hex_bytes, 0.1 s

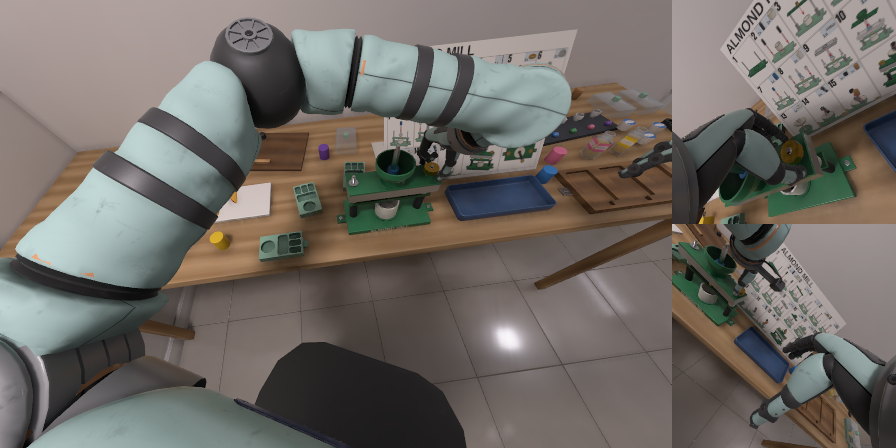R 381 229 169, 0 100 0, -11 0 99, 81, tips 13 -10 103, 20 88 104, 5 89 105. L 173 328 344, 0 100 0, 41 0 -91, 26, tips 13 -13 105, 13 -65 106, 5 -37 62. Base. Head 17 46. Camera 470, -5 84 55, 100 6 0

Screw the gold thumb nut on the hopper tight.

8008008008008008000008008008008008008008008008008008008007FB7FD7CFAF9800800800800800800800800800800800800800800
